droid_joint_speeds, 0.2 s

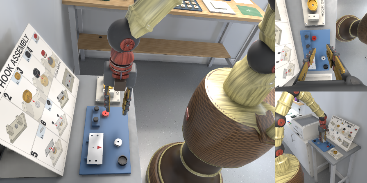R joints -20 18 12 110 -1 39 -80, 520 180 106, 0 -1 -100, -98 -18 0, 43. Torso joints 243. Camera 478 633 658, -3 -70 -71, -99 -10 13

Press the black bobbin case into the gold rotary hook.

[-0.42, 0.02, 0.01, -0.06, 0.00, 0.02, 0.42, 0.68, 0.000]
